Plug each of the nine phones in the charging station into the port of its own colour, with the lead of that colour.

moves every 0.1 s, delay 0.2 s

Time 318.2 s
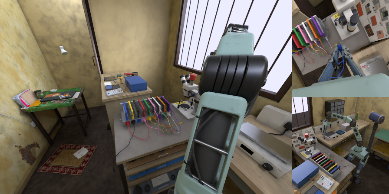C529 R584553387496595530599500514015e541515297

R460488486499492501500
R458493485499492500500
R459496485500493500500
R460498486500495501500
R460499486500496501500
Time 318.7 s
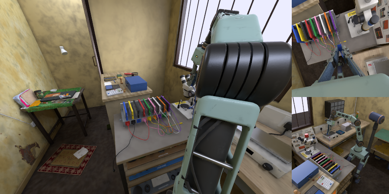C529 R562547380492595529596499529015e532509285

R460500487499496500500
R461500487499496500500
R461501488500497501500
R462501488500497501500
R466501489
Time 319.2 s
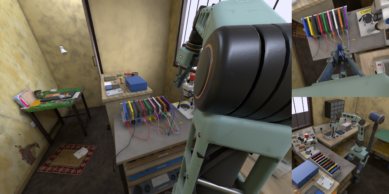C529 R541547373489595528593500536015e526507273

R471501491499498500500
R479500493
R487500496500499501500
R494500498
R498500499500499500500
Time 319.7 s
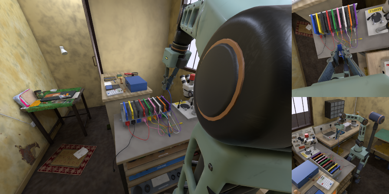C529 R527548369488595528592500539015e524506267

R500500500
hold
hold
hold
hold
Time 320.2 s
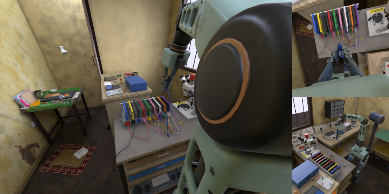C529 R527548368488595528592500539015e524506266

hold
hold
hold
hold
hold
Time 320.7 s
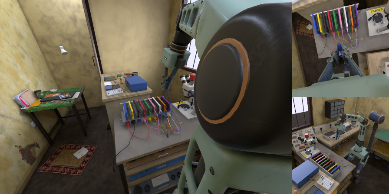C529 R527548368488595528592500539015e524506266

hold
hold
hold
hold
hold
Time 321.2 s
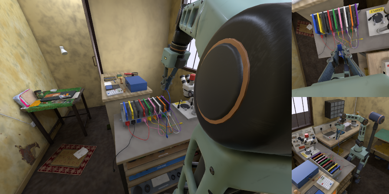C529 R527548368488595528592500539015e524506266

hold
hold
hold
hold
hold
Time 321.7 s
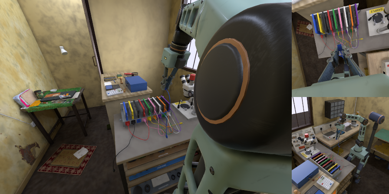C529 R527548368488595528592500539015e524506266

R499502501
R497505502
R494509504499500500500
R492513505498499501500
R488518505497498501500
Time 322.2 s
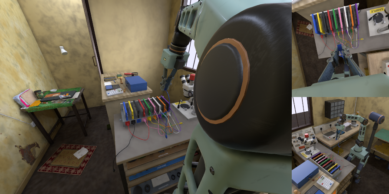C529 R525550369488596527592500539015e524506267

R484522504497498501500
R479525501496498501500
R476527498495498501500
R472531495494498501500
R469534493494498501500
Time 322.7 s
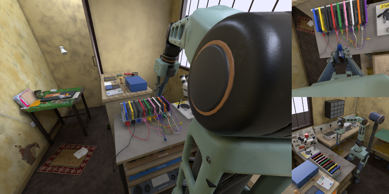C529 R516562371485597520590505542015e524507270

R468538492494499501500
R468541493495499501500
R471544498497500500500
R475548502499502500500
R480550509502503499500
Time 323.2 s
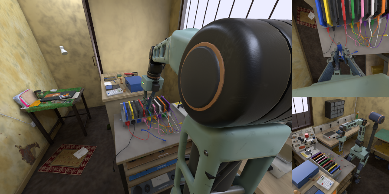C529 R499583368485598510590510543015e522507275

R485550514504504499500
R490549519506505499500
R495548522508506498500
R497544523509506498500
R498538522508505499500
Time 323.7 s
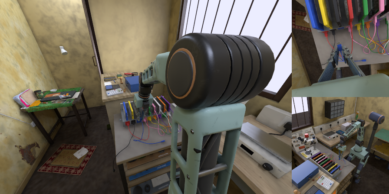C529 R492611376489598518593504536015e520509285

R498533520506504500500
R499527516505502500500
R499519512
R499512507
R500507504
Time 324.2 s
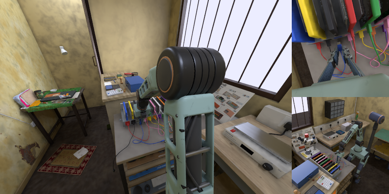C529 R491627385491596528595500531015e518512296

R500504502
hold
hold
hold
hold
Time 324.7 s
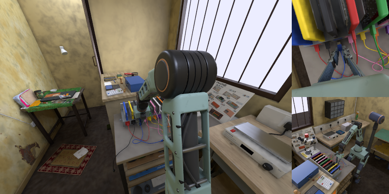C529 R491630387491595528595500531015e518513298

hold
hold
hold
hold
R500500502500501500500
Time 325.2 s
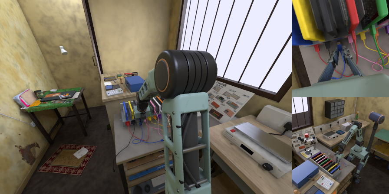C529 R491630386491595528595500531015e518513298

R499500504
R498499505
R498499506
R498500505
R498500505
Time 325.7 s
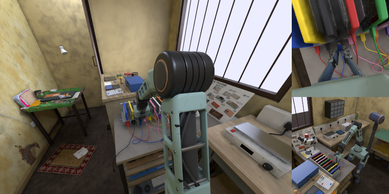C529 R490629389491596528595500530015e517514299

R498500506
R498500506
R498500507
R498500508
R497500509
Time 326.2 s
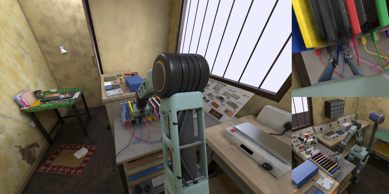C529 R489629391492596528595500530015e517515302

R497500509
R497500510
R497500511
hold
hold
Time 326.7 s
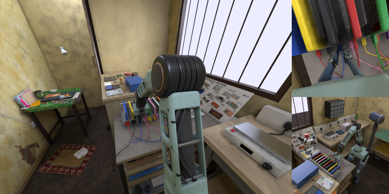C529 R489629392492596526595500531015e516516304

hold
hold
hold
hold
hold
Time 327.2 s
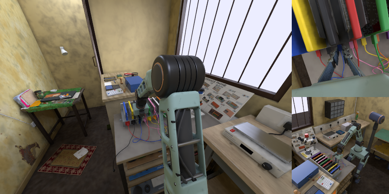C529 R489629392492596526595500531015e516516304

hold
hold
hold
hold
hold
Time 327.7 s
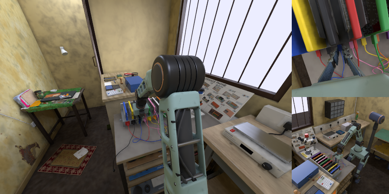C529 R489629392492596526595500531015e516516304

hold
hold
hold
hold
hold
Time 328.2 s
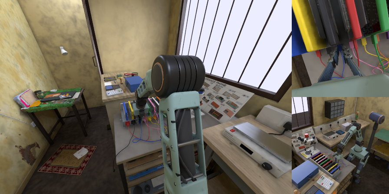C529 R489629392492596526595500531015e516516304

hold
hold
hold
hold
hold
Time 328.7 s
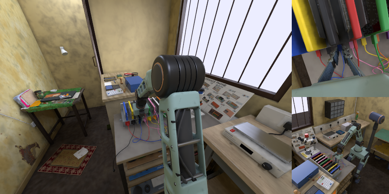C529 R489629392492596526595500531015e516516304

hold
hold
R497500509
R498500507503500501510
R499500504503500501509
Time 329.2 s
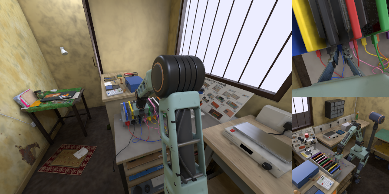C529 R489629392492596526595500531015e516516304

R501500500
R502497494
R502493494
R502486492
R503477490
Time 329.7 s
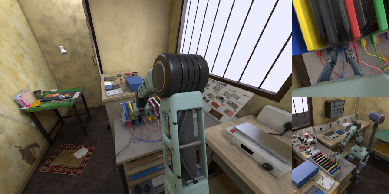C529 R489628391491595529595500531024e517514301

R504467488
R505460486499500499497
R502458484499499499500
R498459481498496498500
R490468475495491495500
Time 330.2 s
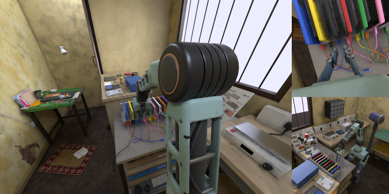C529 R491610384491595528595499531021e519509287

R481479468491485492500
R471492461488479488500
R464502456487476486500
R458509455487474485500
R458512458488474484500
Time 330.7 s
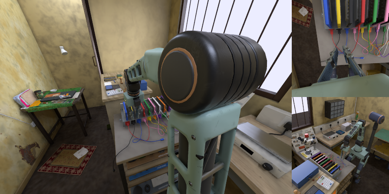C529 R480600366502599512581492559021e517508282

R458516460489476484500
R457519461490476484500
R458523462491476483500
R460527464492476483500
R463531465493477483500
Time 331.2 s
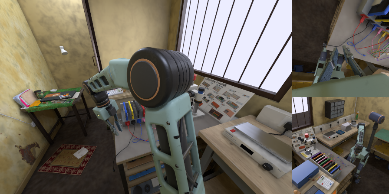C529 R457609344531595500542487590021e502515295

R465534466494476483500
R468538468496476482500
R472541469497477482500
R477545471498477482500
R482546476499478482500
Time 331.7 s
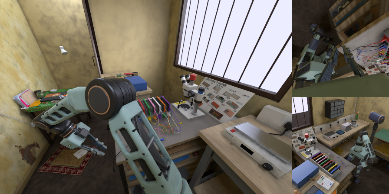C529 R439628327560580511494490599021e473533303

R489546481500480484500
R494546485501481486500
R500539491501485489500e474534491
R503535493501488491500e480531495
R503525497501492494500e487521495
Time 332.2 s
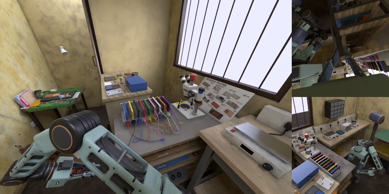C529 R433650317572561534460497591021e453552298

R502516497500494496500
R501508499
hold
hold
hold
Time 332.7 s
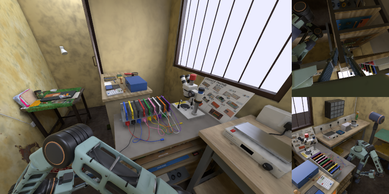C529 R434660316573553543449500586021e446563295

hold
R502501501501497499500
R504503502502494498500
R508506502503489497500
R511508503504485496500
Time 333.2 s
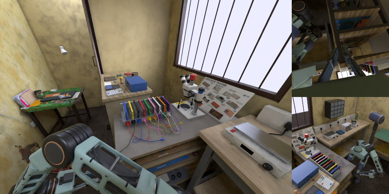C529 R435660316572552547446500584021e446562295

R513510503505483495500
R513511504505482495500
R513510503505483495500
R512509502504484496500
R508507502503488497500
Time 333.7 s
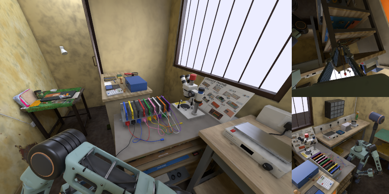C529 R441665318557541571423499563021e443563287

R505504502502492498500
R503502501501496499500
hold
hold
hold
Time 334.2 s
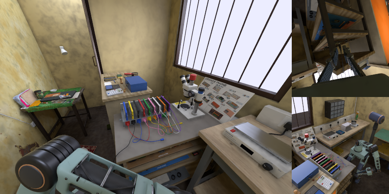C529 R444667319548536580415500552021e442563284

hold
R502501502501499500500
R505502505503498499500
R508503509504496499500
R509504511504496499500
R509504510503497500500
R506503509
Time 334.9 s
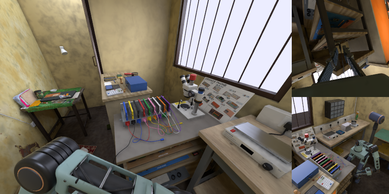C529 R446668322545532583413498549021e441565283

R504502507
R502501504
R501501502
hold
R500500500500500500479
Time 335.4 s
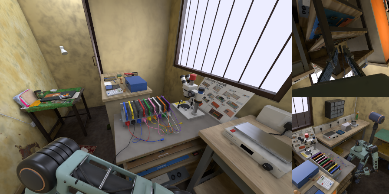C529 R449670326544531584412497547021e441566284

hold
hold
hold
hold
hold
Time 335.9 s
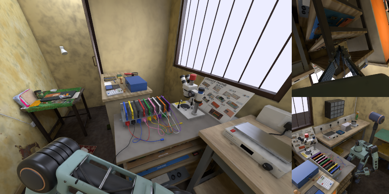C529 R449670326544531584412497547006e441566284

hold
hold
R499495500500501500500
R498488499500503501500e505491505
R497479499499506502500
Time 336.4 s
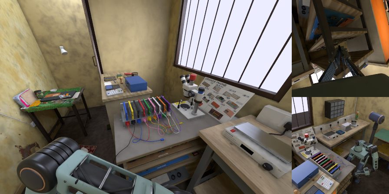C529 R449670326544531584412497547006e441566284

R496470499498509504500
R495461500497514507500
R496453502497519509500
R498449507496524512500
R501448510496528515500
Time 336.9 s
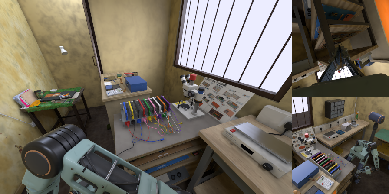C529 R447654325555538574422492562006e451549289

R507447515496531518500
R512449520497533520500
R518453525499533522500
R522456529500533524500
R527462531502531525500
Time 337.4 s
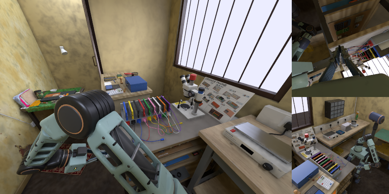C529 R451626332568564535471480594006e476528297

R530466534504531526500
R533471535506530526500
R533475536508529525500
R534481538510528525500
R535486539511526524500
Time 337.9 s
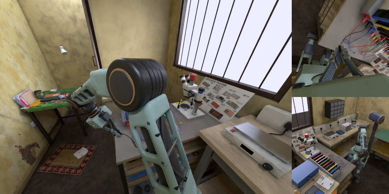C529 R467608350540591507539477589006e504513292

R534492540513525523500
R532497541515525522500
R527504541515523520500
R522509540514522519500
R515514536512518515500
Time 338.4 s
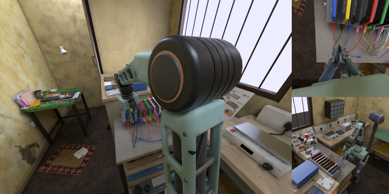C529 R484603371502598518583488554006e517508282

R508518529509512510500
R502519520505506505500
R499517511
R498512505501500500500
R498507501
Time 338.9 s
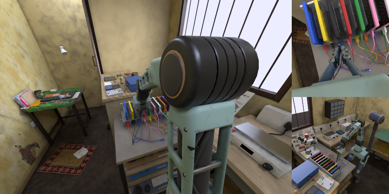C529 R490611387488593535595500531006e518509286

R499504500
hold
R500500500
hold
hold
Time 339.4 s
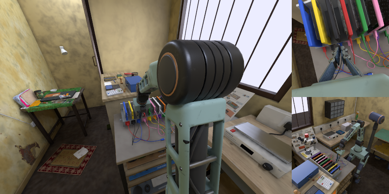C529 R490614388489593536595500531006e518510287

hold
R499500502
R499501503
R499501504
R499500505
R499500505
